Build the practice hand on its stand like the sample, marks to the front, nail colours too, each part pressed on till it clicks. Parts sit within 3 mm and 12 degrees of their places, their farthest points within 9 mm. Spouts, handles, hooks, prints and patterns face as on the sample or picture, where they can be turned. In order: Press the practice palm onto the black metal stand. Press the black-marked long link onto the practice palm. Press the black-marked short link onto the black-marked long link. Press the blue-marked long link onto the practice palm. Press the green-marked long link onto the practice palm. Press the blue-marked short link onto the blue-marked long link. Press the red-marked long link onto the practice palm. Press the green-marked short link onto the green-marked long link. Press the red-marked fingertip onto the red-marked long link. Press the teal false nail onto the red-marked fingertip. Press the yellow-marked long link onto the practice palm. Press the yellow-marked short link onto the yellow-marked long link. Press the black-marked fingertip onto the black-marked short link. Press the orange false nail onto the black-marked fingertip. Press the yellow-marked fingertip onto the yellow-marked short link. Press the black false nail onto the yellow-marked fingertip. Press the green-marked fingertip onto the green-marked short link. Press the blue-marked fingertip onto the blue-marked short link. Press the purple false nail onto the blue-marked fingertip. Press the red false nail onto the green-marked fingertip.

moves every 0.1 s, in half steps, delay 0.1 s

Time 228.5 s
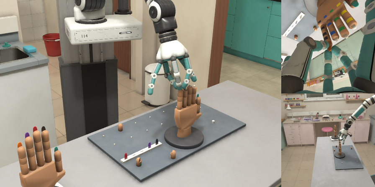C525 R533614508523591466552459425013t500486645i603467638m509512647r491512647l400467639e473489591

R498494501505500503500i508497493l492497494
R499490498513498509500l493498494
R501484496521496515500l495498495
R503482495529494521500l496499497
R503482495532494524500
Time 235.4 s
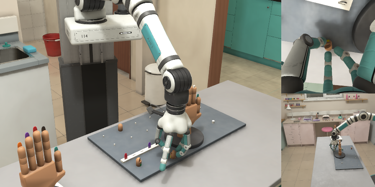C525 R528662482500600500600500495022t500482647i613463629m512516647r489515647l387464629e486543556

R498504501t500506500m497496500r504495500
Rt500501499m497495499
Rm498497500r500499499
Rt500516490i498501502m492489493r509487491l503500502
Rt500530479i495502504m485481483r516478481l505501505
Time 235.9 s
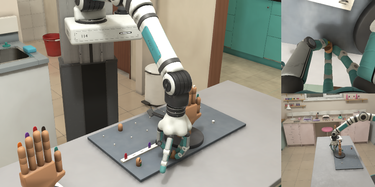C525 R528663482500600500600500495014t500485647i613463629m509512647r491512648l387464629e486544556

Rt500534474i494502505m483477478r518475477l506502505
Rt500528481i494502505m486481484r516478482l506502505
Rt500526481i494502505l507502506
R496490501i494502505l505502504
R496476501i494502504
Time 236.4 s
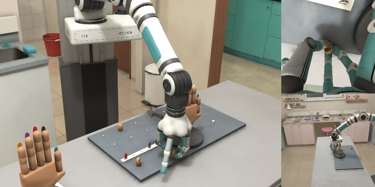C525 R528663482500600500600500495011t500488646i605466636m508512646r492512647l398467639e486544556

R498446501i494502504l502501501
R499418502i493502504
R499398502i493502504
R498390501i493502504l504501502
R496386501t500528479i494502503m486479482r516476480l505501503
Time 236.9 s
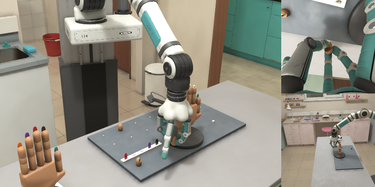C525 R528644482500600500600500495011t500488646i595469642m508512646r492512647l401468640e484529560

R497386503t500528480i495502503m486480483r516477481l506502503
R502386508500504500500t500529478m485478482r517475479
R508390521500510500500t500532474m483476478r519473475l503501502
R522406548502524499500t500528480i498500501m485479483r516476480l504501502
R537424575502538499500
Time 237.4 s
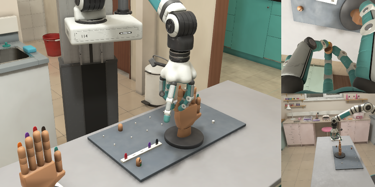C525 R530613485500600499599500489011t500488646i589471645m508512646r492511647l407470644e481512569

R550454596500548500500l502501501
R552482606500554500500t500531476m484477480r518474477l501501500
R549504602502552501500t500534472m482475476r520472473
R543514588502546499500t500535471i501500500m481474475r521471472l501500500
R529520560502532499500
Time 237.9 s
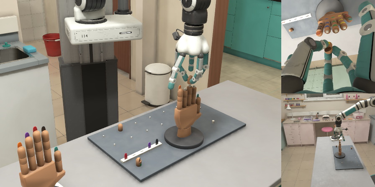C525 R544607511499600500584500446011t500488646i588471646m508512646r492511647l411471645e485500583

R514520534502518499500
R503510512
Rt500530476m484477479r518474476l501501501
Rt500525482m486481484r515477481
R497498503l501500500
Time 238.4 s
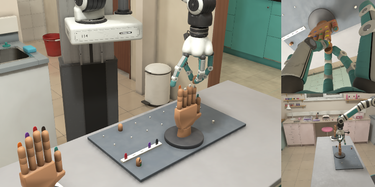C525 R547610517500600500577500436011t500488646i590471645m508512646r492511647l411471645e486500584

hold
R497502503496496501500
R494506502492492502500
R495510504494492502500
R496510501496496501500
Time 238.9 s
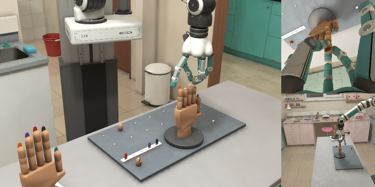C525 R547612517499600497579499439011t500488646i590471645m508512646r492511647l412471645e487500585

R496512501
R496516501
R496522501t499529478i501500499m485478481r518475478l499500500
R496528501t499532475m484476479r519473475
R497534503t499535471i500500499m482474476r521471472
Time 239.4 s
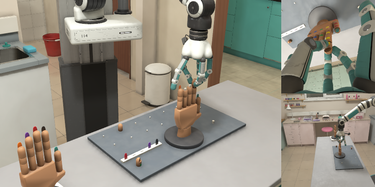C525 R547614517499600495580498440011t500488646i590471645m508512646r492511647l412471645e488501584

R496534501t500535469i499500500r521472473
hold
R494532502
hold
hold
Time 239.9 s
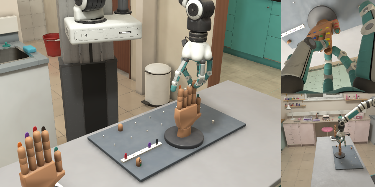C525 R547615517499600495580497440010t500488646i589471645m508511645r492511646l411471645e488501584

R496520501t500520487m490486490r511484489
R497508503500500500500t500500501m500499500r500499500
R496502501t500499500m500501500r500501500
R496496501
R496488501m500500499r501501499
R496476501t500500499m500501500
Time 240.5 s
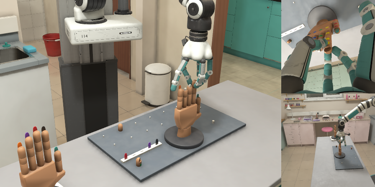C525 R547614517499600495580498440015t500485647i589471645m509513646r491513647l411471645e487500585

R496458501t500496499i502500499m503504500r498504499l498499499
R492448500t500491499i512496494m506508500r494508499l488496493
R475464491499504496500t500491500i516495491m506507501r494507500l487496492
R454484477496510493500m503504501l487496492
R427496462492516488500t500498501i511496492m501501501l489496492
